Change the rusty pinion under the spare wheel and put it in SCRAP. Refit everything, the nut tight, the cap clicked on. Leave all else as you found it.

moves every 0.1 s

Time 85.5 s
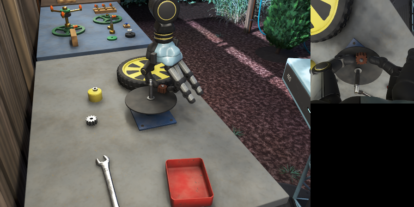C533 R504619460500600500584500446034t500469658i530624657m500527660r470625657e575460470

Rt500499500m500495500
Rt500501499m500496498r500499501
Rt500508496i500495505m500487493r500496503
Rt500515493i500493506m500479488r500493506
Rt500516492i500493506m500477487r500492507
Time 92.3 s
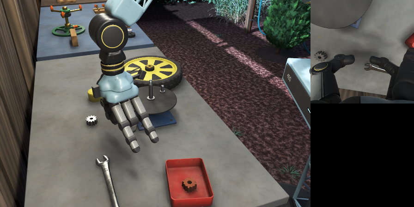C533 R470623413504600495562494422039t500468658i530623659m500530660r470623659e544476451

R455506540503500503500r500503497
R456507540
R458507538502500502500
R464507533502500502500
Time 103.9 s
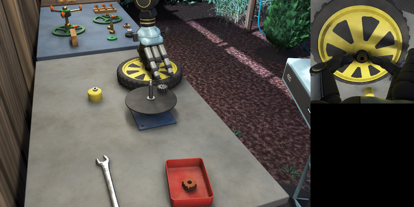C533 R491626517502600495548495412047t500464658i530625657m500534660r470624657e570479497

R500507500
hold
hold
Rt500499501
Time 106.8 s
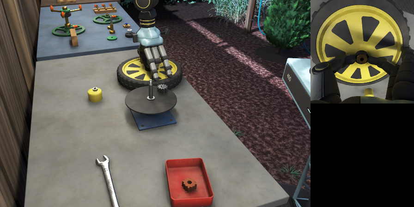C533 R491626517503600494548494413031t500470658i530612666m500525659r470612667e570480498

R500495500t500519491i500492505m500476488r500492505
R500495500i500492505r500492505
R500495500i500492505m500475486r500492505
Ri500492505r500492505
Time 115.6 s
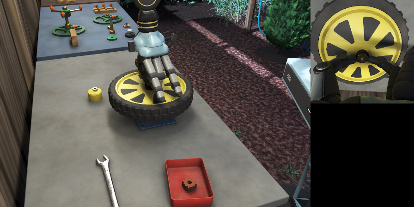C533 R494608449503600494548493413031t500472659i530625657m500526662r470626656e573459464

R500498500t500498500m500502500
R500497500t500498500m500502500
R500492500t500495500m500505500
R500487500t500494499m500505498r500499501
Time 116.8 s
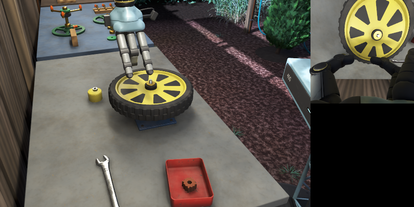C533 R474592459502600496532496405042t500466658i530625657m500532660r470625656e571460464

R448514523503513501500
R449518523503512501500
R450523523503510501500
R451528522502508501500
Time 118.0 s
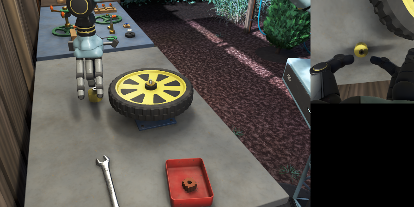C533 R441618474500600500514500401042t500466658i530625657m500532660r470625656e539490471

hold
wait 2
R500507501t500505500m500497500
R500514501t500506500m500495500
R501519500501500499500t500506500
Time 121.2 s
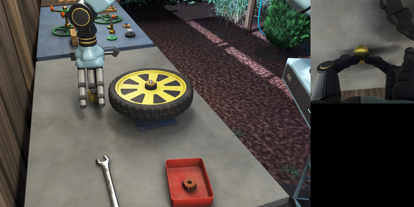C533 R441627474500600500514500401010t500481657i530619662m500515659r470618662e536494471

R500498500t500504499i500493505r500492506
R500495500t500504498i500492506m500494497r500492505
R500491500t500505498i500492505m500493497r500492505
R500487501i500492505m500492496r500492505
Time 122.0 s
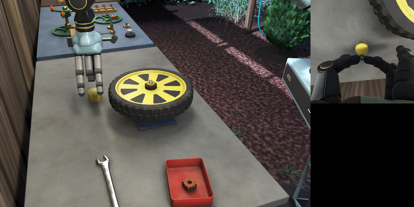C533 R441612474500600500514500401009t500482658i530601674m500514660r470600674e541487470

R530451486500495500500
R542460480500487500500i500496501r500498500
R551473477500480499500
R555484475500475499500r500498500
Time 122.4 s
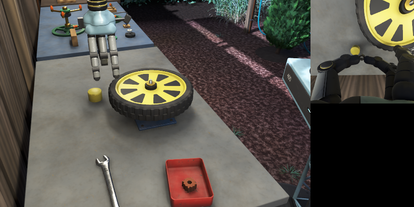C533 R456596467499600501529501404009t500482658i530595676m500514660r470596676e557471466

R557493474499472499500
R559499473499470499500
R558505474499471499500
R557509474499473499500
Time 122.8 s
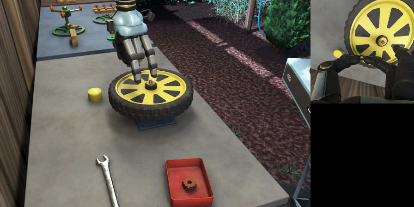C533 R479595456499600501564501423009t500482658i530594676m500514660r470595676e573459464

R548513478499479499500
R534517485499486499500
R518515492499493499500
R507508496
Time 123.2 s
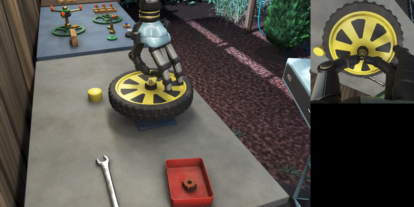C533 R494601449500600500579500439009t500482658i530594676m500514660r470595676e579455462

R502502498500499500500
hold
R500500500
hold
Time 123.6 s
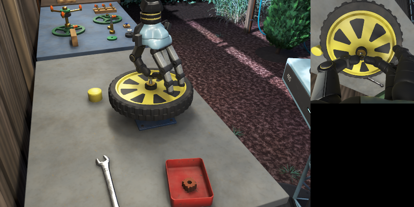C533 R494601449500600500580500440009t500482658i530594676m500514660r470595676e579455462

hold
hold
R499503501
R498507502500500499500
R498509502
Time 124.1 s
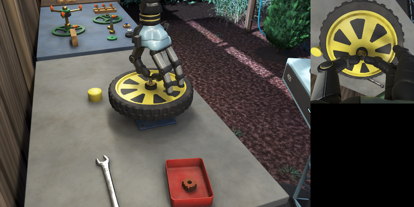C533 R494603449500600500580500440009t500482658i530594676m500514660r470595676e578456463

R499508501
R500505500
hold
hold
R500502501500501500500
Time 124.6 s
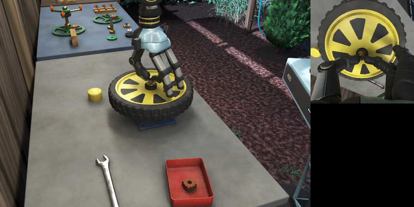C533 R494604449500600500580500440009t500482658i530594676m500515660r470595676e577457463

R500502501500502500500
R500502501500503500500
R500502501500503500500
R500502501500503500500
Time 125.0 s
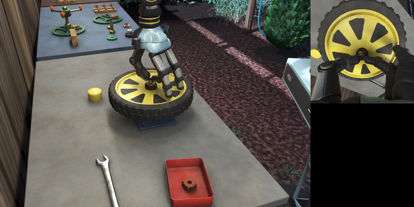C533 R494604449500600500578500437009t500482658i530594676m500515660r470595676e577457463

R500502501500503500500
hold
R500502500500502500500
R500502500500503500500
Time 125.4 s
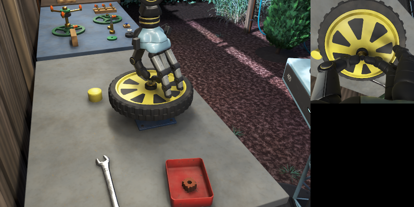C533 R494604449500600500576500435009t500482658i530594676m500515660r470595676e577457463

R500502501500505500500
R500502501500513500500
R500502500500524500500
R499502500500537500500
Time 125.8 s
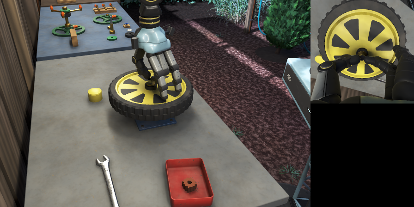C533 R494604449500600500563500423009t500482658i530594676m500515660r470595676e576456461

R499502500500547500500
R499502500500551500500
R499502500500551500500
R499502500500550500500
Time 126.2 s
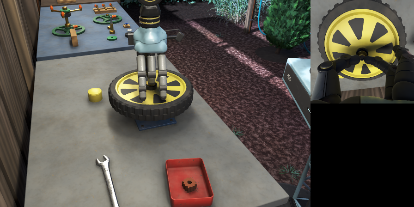C533 R494604449500600500501500400009t500482658i530594676m500515660r470595676e576455453

R499502500500550499500
R498502501500550499500
R498502501501550500500
R498502501501550500500
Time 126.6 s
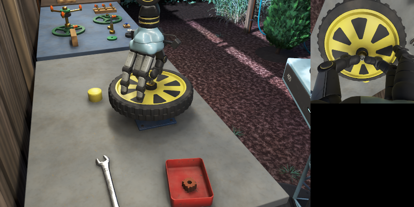C533 R494604449500600500437500423009t500482658i530594676m500515660r470595676e574454447

R498502501501550500500
R498502501500549500500
R498502501501549500500
R499502501500550500500
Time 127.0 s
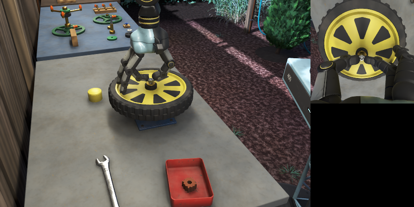C533 R493604449500600500402500480009t500482658i530594676m500514660r470595676e573454440

R499502502501550500500
R499501502501550501500
R499501502501550500500
R499501502500550501500
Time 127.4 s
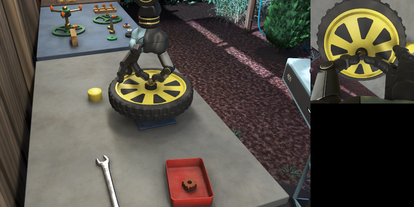C533 R494604449500600500412500548009t500481658i530594676m500514660r470595676e572453434

R499502502500550500500
R499501502501550500500
R499501501501550500500
R499501501501550501500
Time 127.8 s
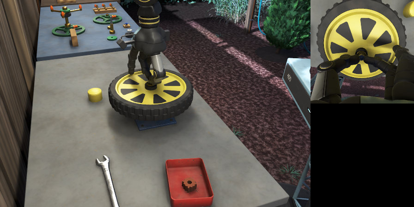C533 R494604450500600500464500593009t500481658i530594676m500514660r470595676e571454428

R499501502501550501500
R499501502501550500500
R499501502501550500500
R499501501500550500500
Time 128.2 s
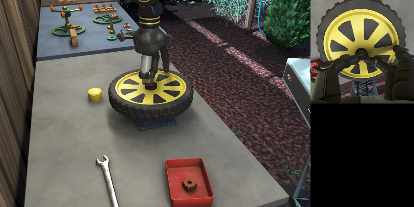C533 R494605449500600500532500595009t500481658i530594676m500514660r470595676e570454421

R499501501500550500500
R499501501501550500500
R499501501501551500500e496504484
R499501501501539500500
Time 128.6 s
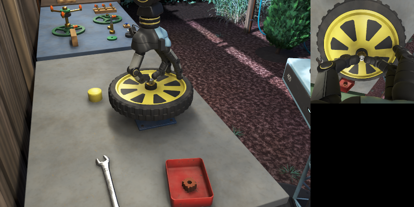C533 R494605449500600500585500552009t500482658i530594676m500514660r470595676e569456415

R500501502500520500500
hold
hold
R499500502500499500500t500504498m500494497
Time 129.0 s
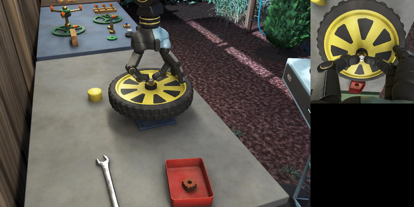C533 R494605449500600500593500536009t500482658i530594676m500514660r470595676e569456413

R499499502500498500500t500501499m500498499
R499498502500497500500t500499500m500501500
R500498501500496500500
R500498500500496500500t500498500m500502500
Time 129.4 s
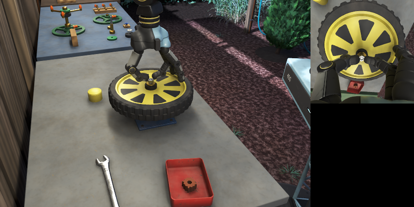C533 R494604450501600500592500540010t500481658i530594676m500515660r470595676e569456414

R500499500500494500500t500498500
R500499500500486500500t500496500i500509496m500505500r500508496
R500500500500476500500t500495500i500519490m500506500r500516492
R500500500500464500500i500518490m500506500r500522487
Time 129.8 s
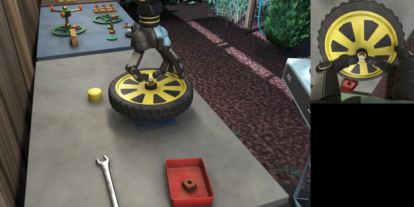C533 R494604450501600500582499557017t500478658i530602673m500519660r470602673e570455416

R500501500500455500500i500516490r500519488
R501501500500450500500i500513490r500514489
R501500500499449500500i500511492r500509493
R500500500499450500500i500508494
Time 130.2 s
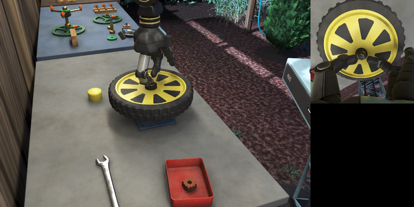C533 R494604449500600501529499596024t500475658i530620660m500522660r470622659e571454422

R500500500499451500500
R500501499500451500500i500501499
R501500499500451500500
R501501500500452500500
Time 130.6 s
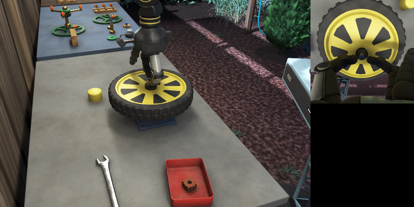C533 R494604449500600501460499592024t500475658i530623658m500522660r470624657e572453428

R501501500499452499500i500502498r500500499
R500501500499452499500
R500500500499452500500r500501499
R500500500499452500500i500503497r500505496
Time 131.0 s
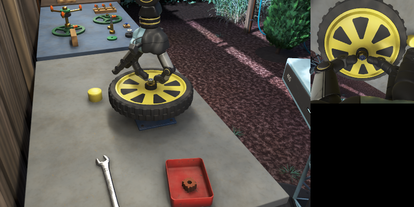C533 R494604449500600500411500546024t500475658i530623659m500522660r470621661e573453435

R501500500500452500500r500505496
R500501500500452500500r500503497
R500500499499452500500
R500500500499452500500
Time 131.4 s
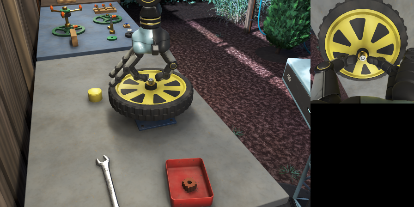C533 R494604449500600500402500479024t500475658i530622659m500522660r470623658e574453440

R500501500500452500500r500503497
R501501500500451500500
R500500499499451500500
R500500500499450500500
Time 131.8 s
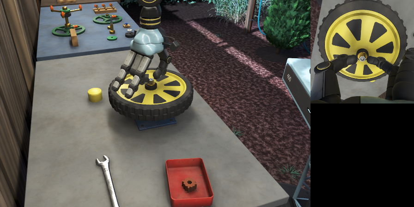C533 R494605449500600500438500422024t500475658i530622659m500522660r470623659e575454447

R500500500499450500500r500503497
R500501500500450500500
R500500500500450500500
R500500499500450500500
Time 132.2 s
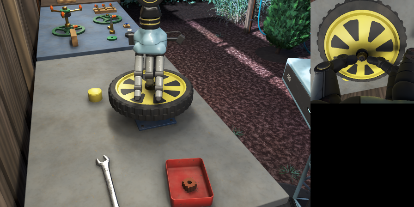C533 R494605449500600500504500400024t500475658i530622659m500522660r470622659e575455453

R500500499499450500500
R500501500499450500500
R500501500499451500500
R500500500500465501500
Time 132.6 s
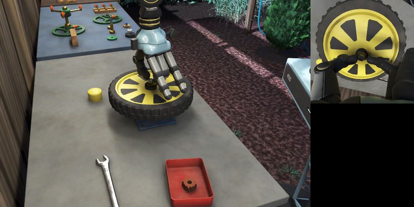C533 R494605449501600500568499427024t500475658i530622659m500522660r470622659e576457461

hold
R500500500500497500500
hold
hold
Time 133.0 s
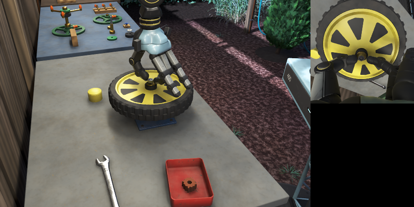C533 R494605449500600500578500438024t500475658i530622659m500522660r470622659e576457463

R500500500500502500500t500503500i500502498m500497500r500502498
Rt500505500m500495500
R500500500500503500500t500505500
R500500500500503500500t500504500i500503497m500495500r500503497
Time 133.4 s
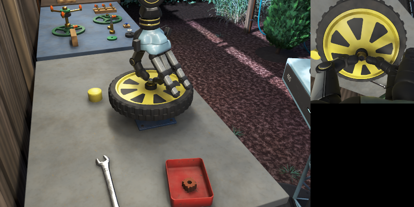C533 R494605449500600500576500435017t500478658i530621660m500519660r470621660e576457463

R500500500500503500500t500503500m500495500
R500500500500502500500t500498500m500495500
R501500500500502500500m500495500
R501500500500502500500t500501499m500498499
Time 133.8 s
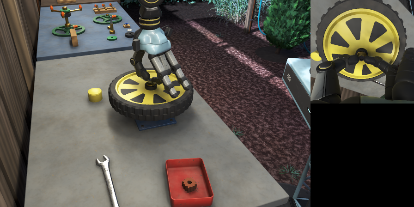C533 R494605449500600500574500433013t500478658i530621660m500514661r470621661e576457462

R500500500500503500500t500504498i500501499m500496497r500502498
R500500500500505500500i500499501m500497497r500499501
R500500500500513500500t500505498i500498502m500496498r500498502
R500500500500524500500i500498502r500498502
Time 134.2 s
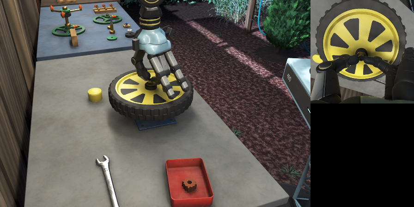C533 R494605449500600500568500426011t500480658i530619662m500514659r470619662e576457461

R500500500500537500500i500498502
R500501500500545500500i500497502m500495498r500497502
R500501500501549500500t500505498i500496503m500494497r500497502
R500501500501551500500i500496503m500493497r500497502
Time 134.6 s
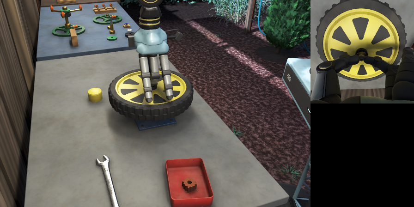C533 R494605449500600500515500401010t500480658i530615665m500514660r470613667e575455455

R500501500500551500500t500505498i500493505m500492497r500498501
R500501500500550500500t500506497i500493505m500492496r500499500
R500501500500550499500
R500501500500551499500i500495503r500502499
